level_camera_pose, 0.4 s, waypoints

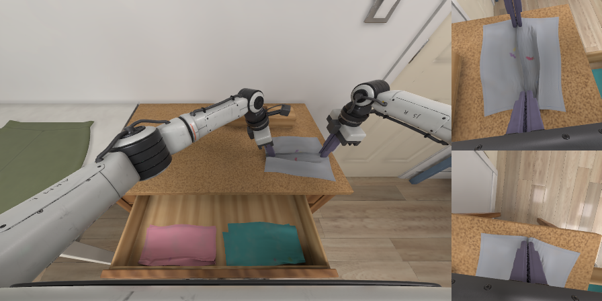R 386 487 394, 0 100 1, -1 1 -100, 2. L 179 483 393, 43 90 1, 0 1 -100, 3. Base. Head 0 50. Camera 1300, 0 77 64, 100 0 0
R596622348500600501499501400002 L545621348543590501500501400003 B500500500 E500500

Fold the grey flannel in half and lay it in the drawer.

R597620348500600500500500400000 L545619348542591501501501400000 E501500
